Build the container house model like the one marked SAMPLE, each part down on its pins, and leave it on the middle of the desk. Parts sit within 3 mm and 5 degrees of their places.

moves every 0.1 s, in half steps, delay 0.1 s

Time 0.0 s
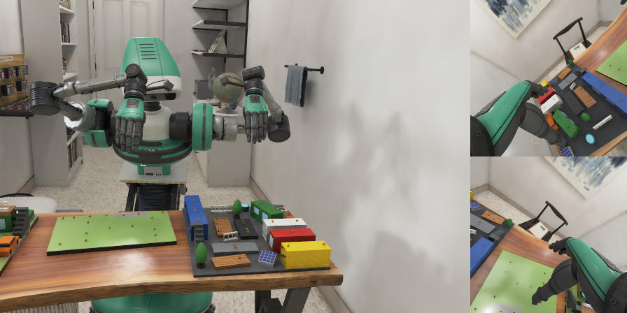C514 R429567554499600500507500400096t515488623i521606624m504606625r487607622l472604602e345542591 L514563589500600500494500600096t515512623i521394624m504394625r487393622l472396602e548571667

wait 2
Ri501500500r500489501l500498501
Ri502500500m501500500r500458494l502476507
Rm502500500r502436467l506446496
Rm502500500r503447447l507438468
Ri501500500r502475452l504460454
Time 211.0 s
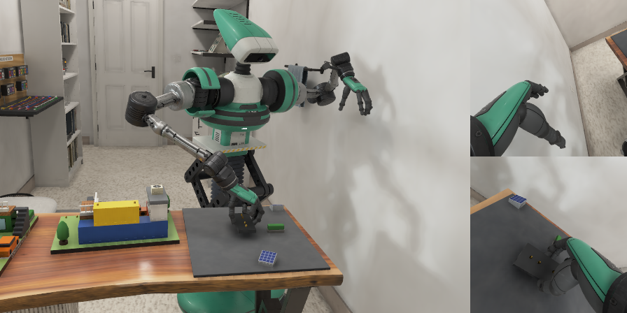C514 R513627561500600500599500514051t515513624i524579625m506579625r491540560l479540554e422546593 L620548666500600499445500583096t515512623i521394624m504394625r487393622l472396602e612543760

R416438476500536500500
R410438476500538500500
R410438476500538500500t501515498r499501499l500501499
R410440476500540500500
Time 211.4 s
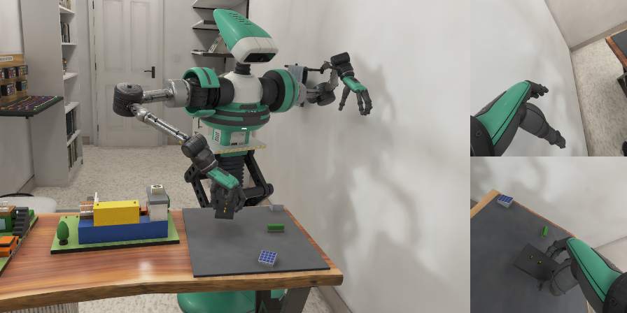C514 R496614556500600499600500490051t515513624i524579625m506579625r491541558l479541552e408540604 L620548666500600499445500583096t515512623i521394624m504394625r487393622l472396602e612543760

R411440475500540500500
R410440476500538500500r500501499l500501499e460494564
R410440476500538500500
R411442475500540500500
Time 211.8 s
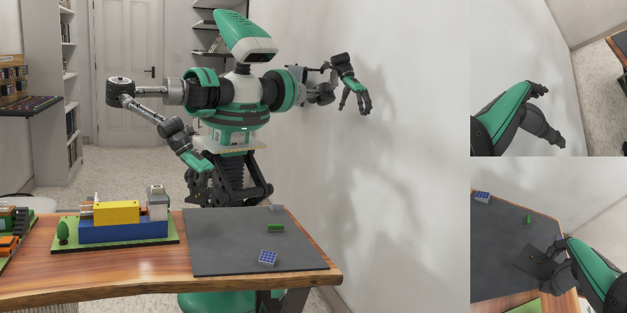C514 R477601551501600499593499463051t515513624i524579625m506579625r490541557l478542551e398537619 L620548666500600499445500583096t515512623i521394624m504394625r487393622l472396602e612543760

R410454476501540501500
R411464475501538501500
R411478475501538501500
R410488476500538500500
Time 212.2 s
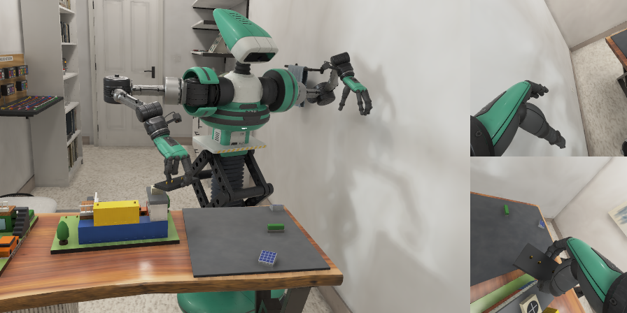C514 R459591546501600499578499438051t515513624i524579625m506579625r490542556l478542551e393536630 L620548666500600499445500583096t515512623i521394624m504394625r487393622l472396602e612542760

R410496476500540500500
R410498476500540500500
R413502476499538501500e495500523
R414506478499536501500
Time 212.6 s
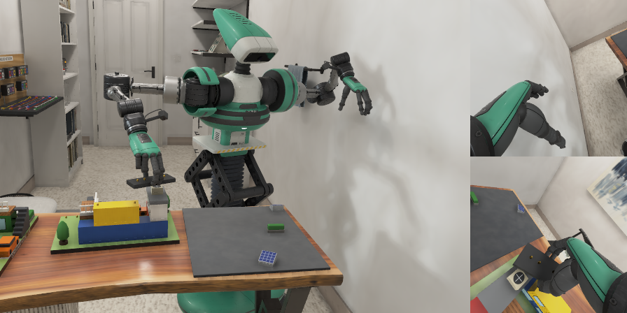C514 R440590541501600500558499418051t515513624i524579625m506579625r490542556l478542551e391534637 L620548666500600499445501583096t515512623i521394624m504394625r487393622l472396602e612542760

R421514479500534500500
R430522481500530500500
R446534485501524501500
R464540491500516503500
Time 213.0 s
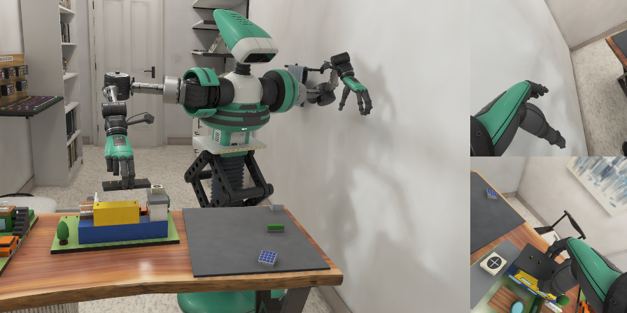C514 R423593536501600499536499407051t515513624i524579625m506579625r490542556l478542551e391534639 L620548666500600499445501583096t515512623i521394624m504394625r487393622l472396602e612543760

R481538496499508501500
R493528499
R499516499500502500500
R500506500
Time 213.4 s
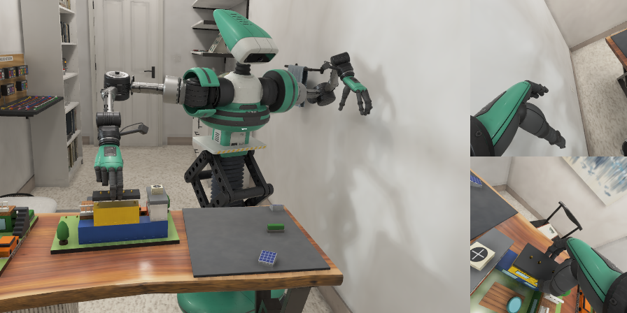C514 R418600535501600499529499404051t515513624i524579625m506579625r490542556l478542551e391533638 L620548666500600499445501583096t515512623i521394624m504394625r487393622l472396602e612543760

hold
hold
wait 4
R500502500
R500506500
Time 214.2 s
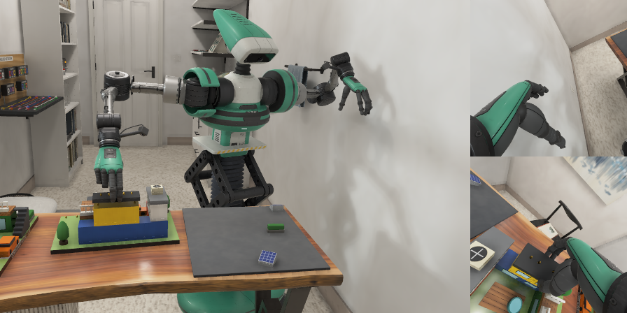C514 R418601535501600499528499404051t515513624i524579625m506579625r490542556l478542551e391533638 L620548666500600499445501583096t515512623i521394624m504394625r487393622l472396602e612543760

R499510499497500500500
R499510499
R500510500
R500510500
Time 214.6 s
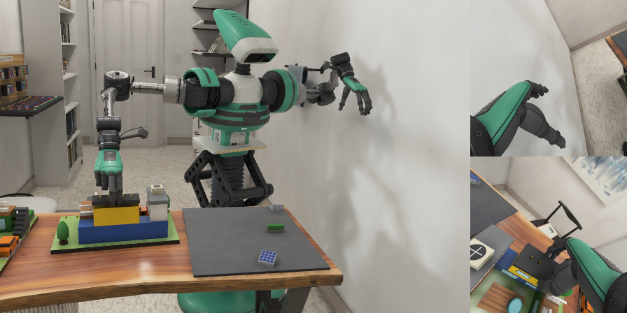C514 R418603535501600498528498404051t515513624i524579625m506579625r490542556l478542551e391533638 L620548666500600499445501583096t515512623i521394624m504394625r487393622l472396602e612543760

R500508500
R500506500
R500506500
hold
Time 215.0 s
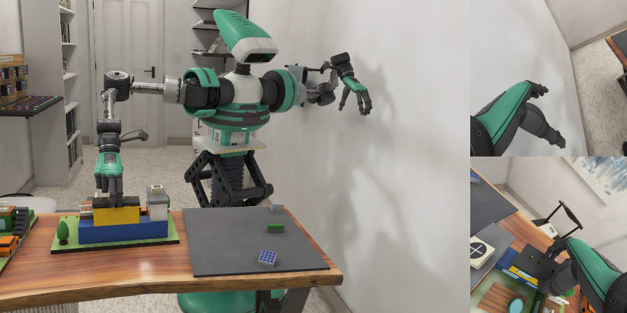C514 R418605535501600498528498404051t515513624i524579625m506579625r490542556l478542551e391533637 L620548666500600499445501583096t515512623i521394624m504394625r487393622l472396602e612543760

R500502500
hold
Rt502515499m500492499r500501499
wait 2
Rt501511499i500495500m500494499
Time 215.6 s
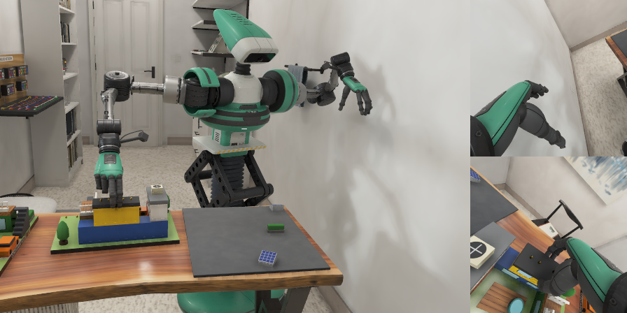C514 R418605534501600498528498404051t515513624i524579625m506579625r490543556l478542551e391533637 L620548666500600499445501583096t515512623i521394624m504394625r487393622l472396602e612543760

R500500500t500503500i500499500m500498500
Rt500499500i500501500m500501500
R500498500t500499500i500501500m500501500
Rt500498500i500502500m500502500
R500496500t500498500i500503500m500503500
R501484501t500496500i500504500m500504500
R503470500500498500500t500503500i500497500m500497500r500497511l501497509
